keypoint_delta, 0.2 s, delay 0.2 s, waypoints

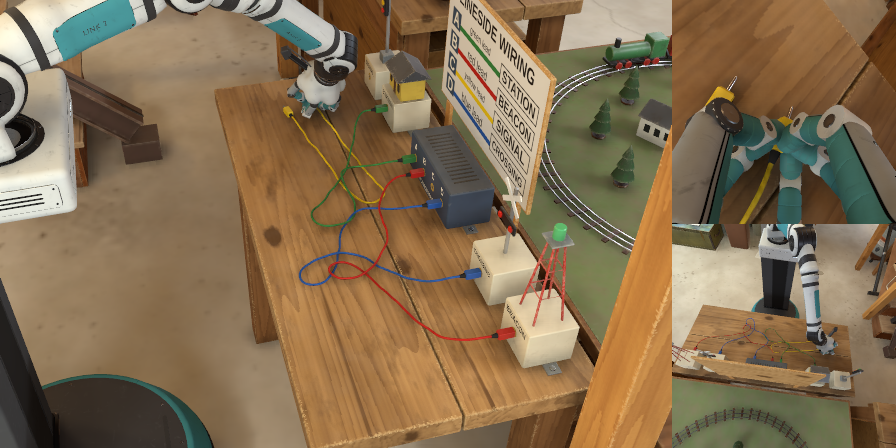R -62 975 1577, -26 78 56, 96 19 19, 8, tips 0 -11 139, 5 -2 135, 7 8 139, -2 13 140, -11 -10 141. Base. Camera 997, 0 65 76, 100 0 0

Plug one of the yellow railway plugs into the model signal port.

R500492500504501501496499499t500514490i485505487m485481482r511474478l525517477 B500500500
